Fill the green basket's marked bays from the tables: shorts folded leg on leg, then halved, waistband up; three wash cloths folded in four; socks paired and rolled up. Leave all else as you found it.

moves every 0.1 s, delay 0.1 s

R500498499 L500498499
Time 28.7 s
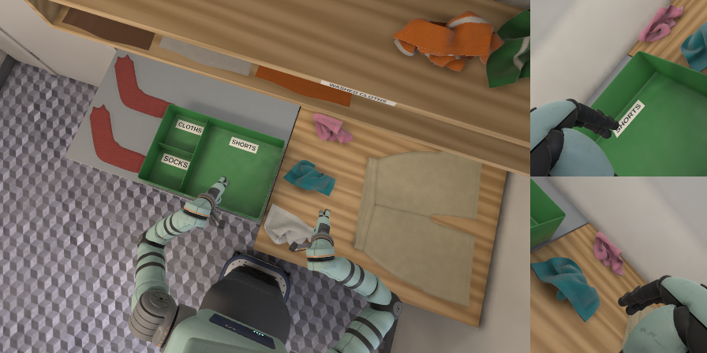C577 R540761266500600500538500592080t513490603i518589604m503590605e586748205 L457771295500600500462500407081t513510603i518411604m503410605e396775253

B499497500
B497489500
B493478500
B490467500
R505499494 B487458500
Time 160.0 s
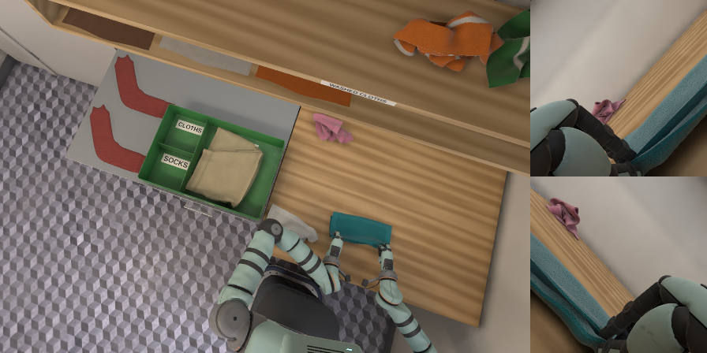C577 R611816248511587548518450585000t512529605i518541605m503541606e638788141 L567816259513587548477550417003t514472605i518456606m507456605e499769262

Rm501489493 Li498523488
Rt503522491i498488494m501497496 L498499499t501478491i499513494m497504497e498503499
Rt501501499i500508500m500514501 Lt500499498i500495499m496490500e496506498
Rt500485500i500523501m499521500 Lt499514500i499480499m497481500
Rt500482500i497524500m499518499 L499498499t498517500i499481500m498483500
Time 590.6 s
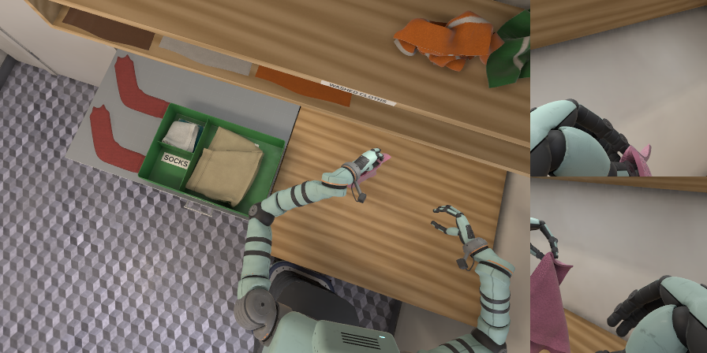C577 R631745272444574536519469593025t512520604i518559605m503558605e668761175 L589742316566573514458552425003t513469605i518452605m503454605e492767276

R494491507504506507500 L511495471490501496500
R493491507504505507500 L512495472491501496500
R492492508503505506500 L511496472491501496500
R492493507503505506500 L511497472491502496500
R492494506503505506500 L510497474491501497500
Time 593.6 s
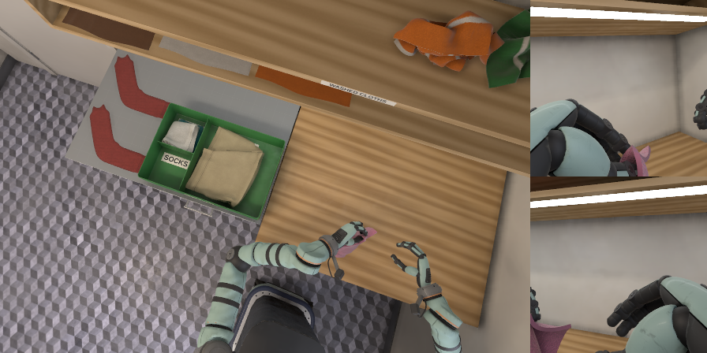C577 R595739245438558552540466585025t512520604i518559605m503558605e635765148 L569740257575566492460534415003t512469605i518452605m503454605e474770240

hold
hold
hold
hold
hold
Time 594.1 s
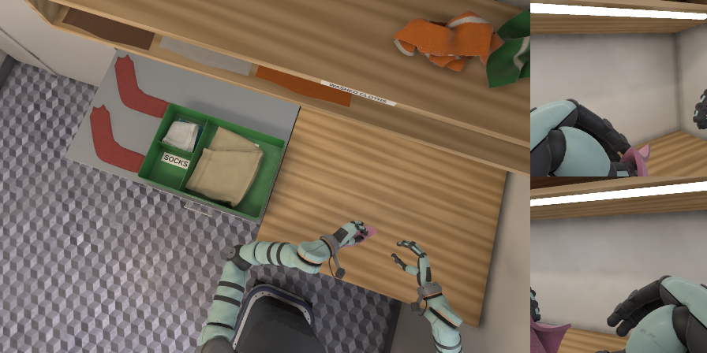C577 R596740246438558552540466585025t512520604i518559605m503558605e635765146 L571741258574566492460534415003t512469605i518452605m503454605e473770239

hold
hold
hold
hold
hold
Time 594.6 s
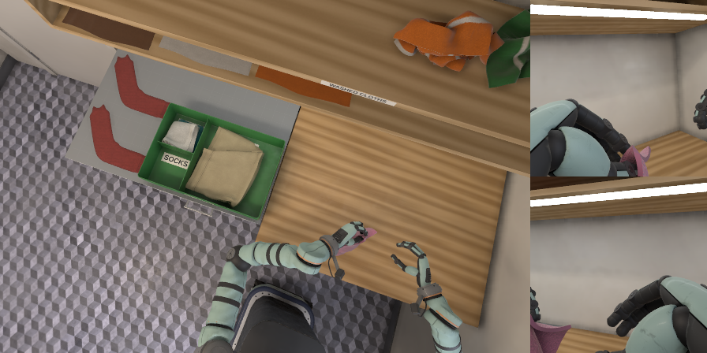C577 R596739246438558552540466585025t512520604i518559605m503558605e635765146 L570740258574566492460534415003t512469605i518452605m503454605e473770239

hold
hold
hold
hold
hold
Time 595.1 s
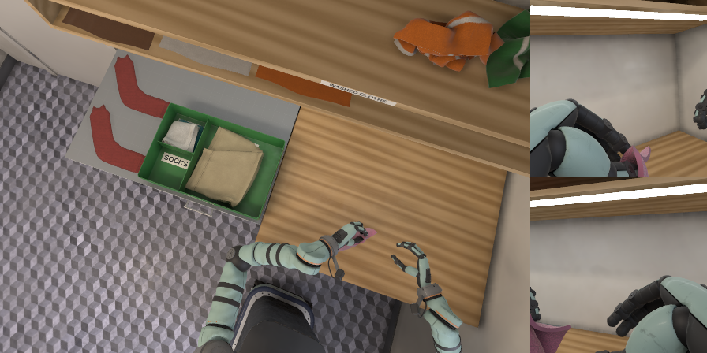C577 R596739246438558552540466585025t512520604i518559605m503558605e635765146 L570740258574566492460534415003t512469605i518452605m503454605e473770239

hold
hold
hold
hold
hold
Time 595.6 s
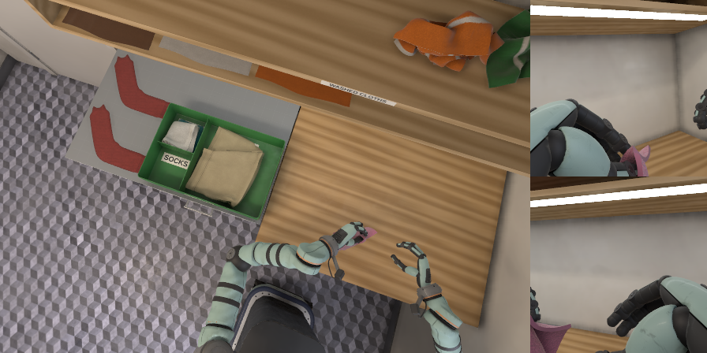C577 R596739246438558552540466585025t512520604i518559605m503558605e635765146 L570740258574566492460534415003t512469605i518452605m503454605e473770239

hold
hold
hold
hold
hold
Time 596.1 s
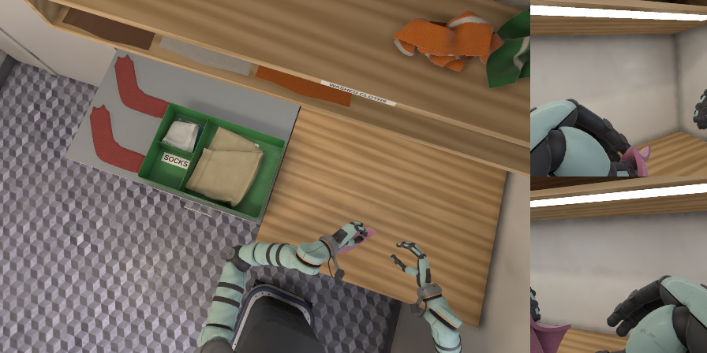C577 R596739246438558552540466585025t512520604i518559605m503558605e635765146 L570740258574566492460534415003t512469605i518452605m503454605e473770239

hold
hold
hold
hold
hold
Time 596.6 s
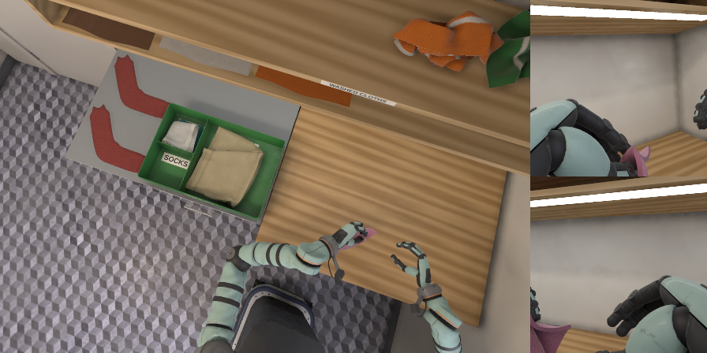C577 R596739246438558552540466585025t512520604i518559605m503558605e635765146 L570740258574566492460534415003t512469605i518452605m503454605e473770239

hold
hold
hold
hold
hold
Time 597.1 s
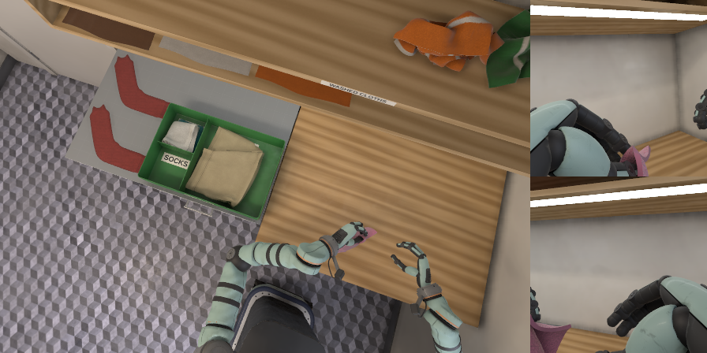C577 R596739246438558552540466585025t512520604i518559605m503558605e635765146 L570740258574566492460534415003t512469605i518452605m503454605e473770239

hold
hold
hold
hold
hold
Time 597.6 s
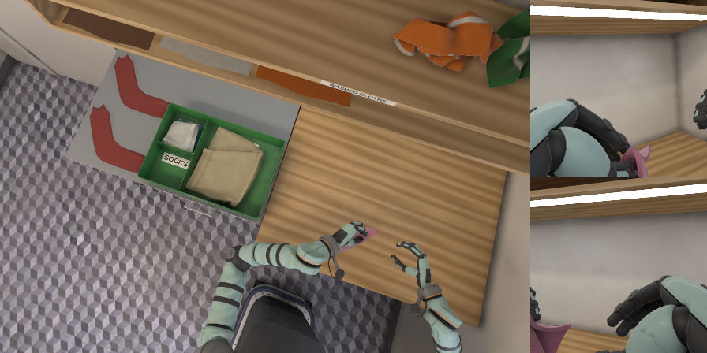C577 R596739246438558552540466585025t512520604i518559605m503558605e635765146 L570740258574566492460534415003t512469605i518452605m503454605e473770239

hold
hold
hold
hold
hold
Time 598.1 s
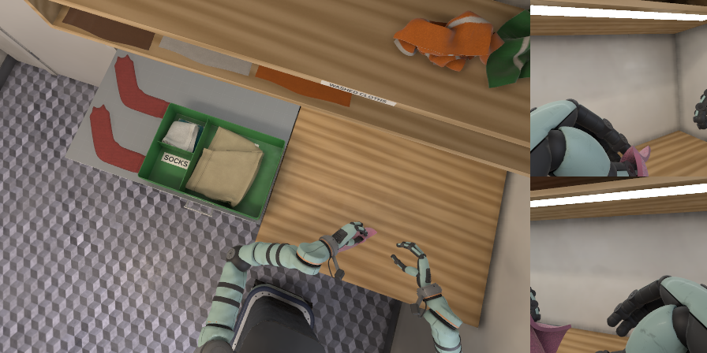C577 R596739246438558552540466585025t512520604i518559605m503558605e635765146 L570740258574566492460534415003t512469605i518452605m503454605e473770239

hold
hold
hold
hold
hold
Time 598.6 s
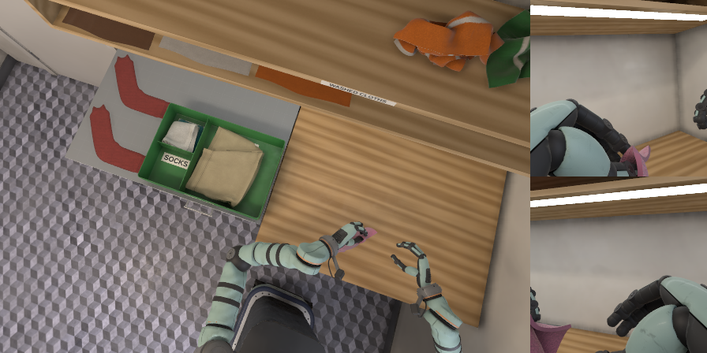C577 R596739246438558552540466585025t512520604i518559605m503558605e635765146 L570740258574566492460534415003t512469605i518452605m503454605e473770239

hold
hold
hold
hold
hold
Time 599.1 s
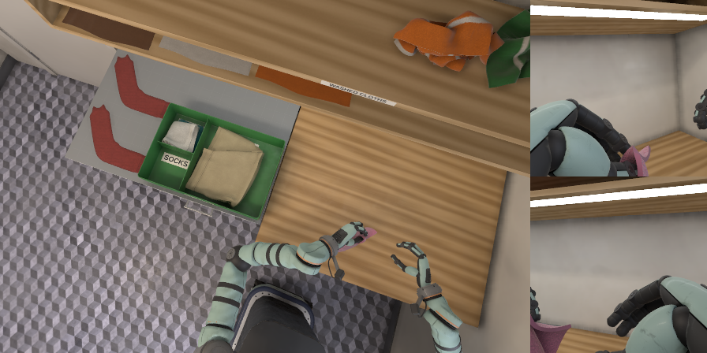C577 R596739246438558552540466585025t512520604i518559605m503558605e635765146 L570740258574566492460534415003t512469605i518452605m503454605e473770239

hold
hold
hold
hold
hold
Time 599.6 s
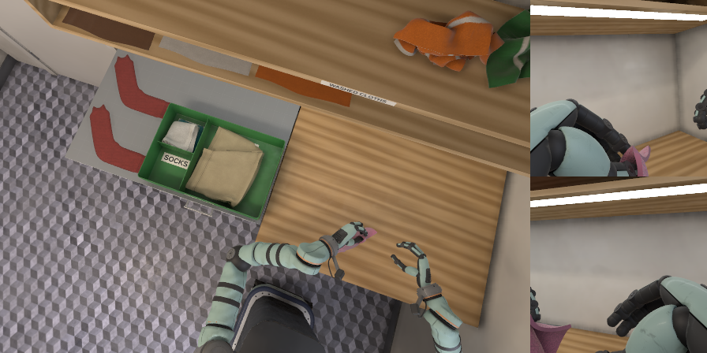C577 R596739246438558552540466585025t512520604i518559605m503558605e635765146 L570740258574566492460534415003t512469605i518452605m503454605e473770239

hold
hold
hold
hold
hold
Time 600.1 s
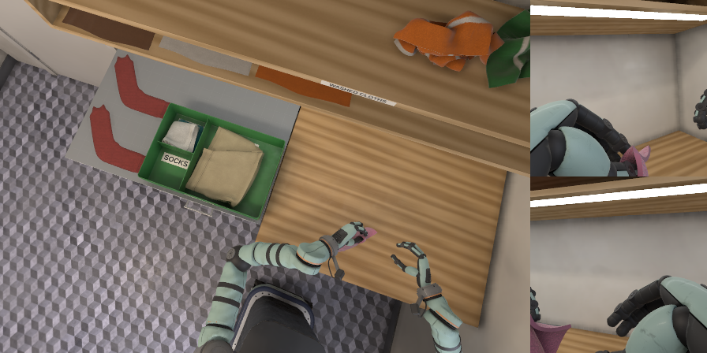C577 R596739246438558552540466585025t512520604i518559605m503558605e635765146 L570740258574566492460534415003t512469605i518452605m503454605e473770239

R497499502503496499500t501502500i500499500
R495499505505492498500t501506499i500496499m500498499
R494499506506490497500t500501500i500499500m500499500
R494499506506489496500
R494499506507489497500
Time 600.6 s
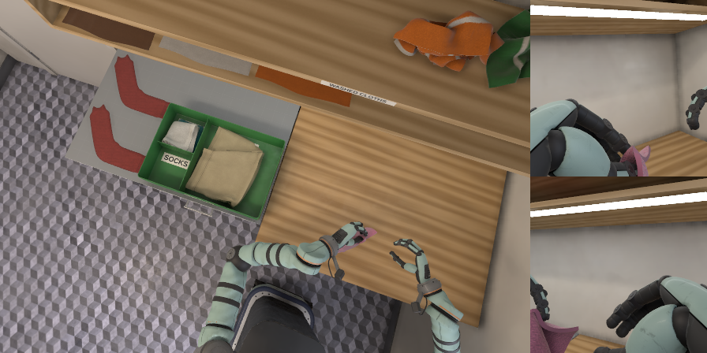C577 R594739248434557549528458587021t513523604i518557605m503557605e633768148 L570740258574566492460534415003t512469605i518452605m503454605e473770239

R493499507507489497500
R493499507507488496500
R493499507508487496500
R493499508508488497500
R493499508508488496500
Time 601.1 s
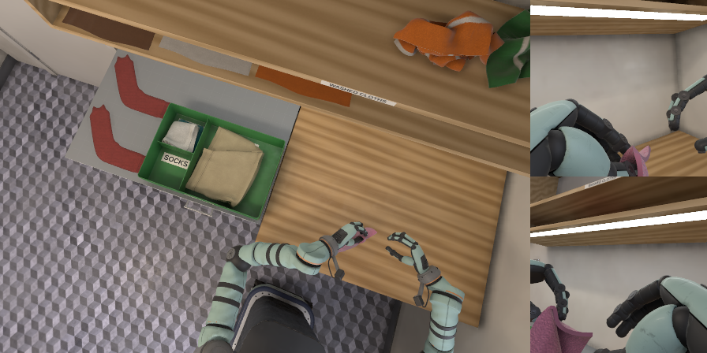C577 R591740252427555540505445584023t513522604i518557605m503558605e629771155 L570740258574566492460534415003t512469605i518452605m503454605e473770239

R493499507507488496500
R493499507507488496500
R493499507507489497500
R494499506506490497500
R494499506506490497500
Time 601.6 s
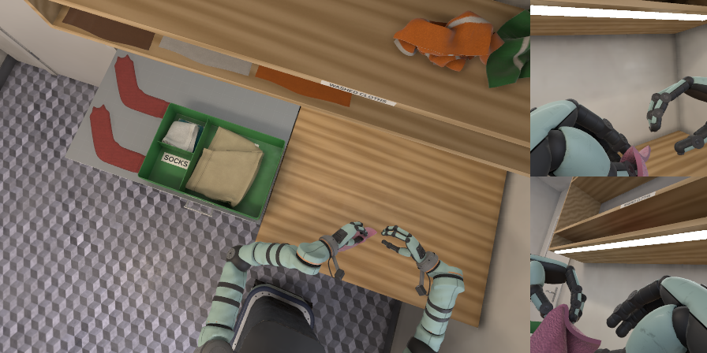C577 R588740257422555530483435574023t513522604i518557605m503558605e622772166 L570740258574566492460534415003t512469605i518452605m503454605e473770239

R494498505506491497500
hold
R499499500
R499498499500500500500
hold
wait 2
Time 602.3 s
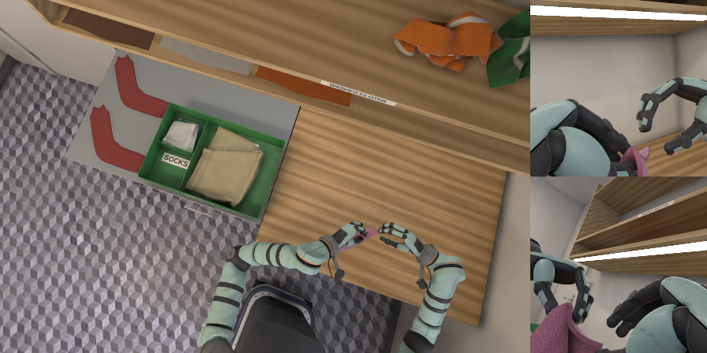C577 R586740258421556526473431567023t513522604i518557605m503558605e618771171 L570740258574566492460534415003t512469605i518452605m503454605e473770239

R495501500
R492504501
R490505502
R490505502
R490505502
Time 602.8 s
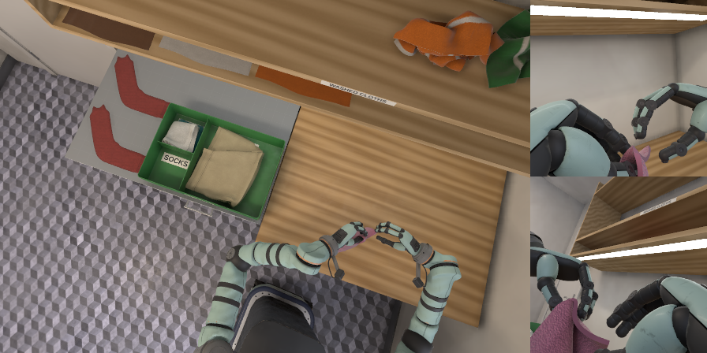C577 R583742259421556526473431567023t513522604i518557605m503558605e617772172 L570740258574566492460534415003t512469605i518452605m503454605e473770239

R491504501
R494502500
hold
hold
hold
